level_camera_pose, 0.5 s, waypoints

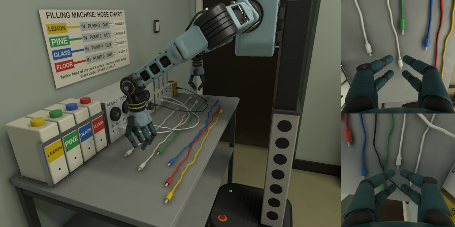R 143 411 1443, -1 100 -5, -97 0 23, 8, tips 19 -13 129, 19 11 129, -19 13 129, -19 -12 129. L -121 414 771, 3 100 5, 87 0 -50, 18, tips 19 17 131, 19 -18 130, -19 -17 130, -19 17 130. Base. Camera 501, -2 37 93, 100 5 0
R536603611499600495403500523008t500500500i500500500m500500500r500500500 L470603443503600505587500450018t500500500i500500500m500500500r500500500 B500500500

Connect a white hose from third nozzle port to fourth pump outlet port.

R535604607499600496407500537021t500495502i500507503m500506503r500493503 L467605432502600505593500463021t500501500i500499501m500499501r500502500
